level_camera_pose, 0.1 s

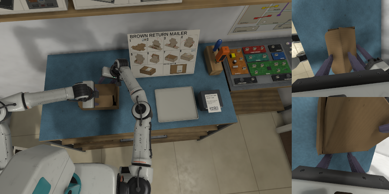R -250 1090 505, -50 87 -2, -87 -50 -3, 60. L -270 987 368, 0 97 25, -4 -25 97, 62. Base. Camera 1141, 1 94 35, 100 -1 0
R437773376450587498413450497060 L433747342500597525496475597062 B500500500

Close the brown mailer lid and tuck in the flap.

L432751347500597526496474596062
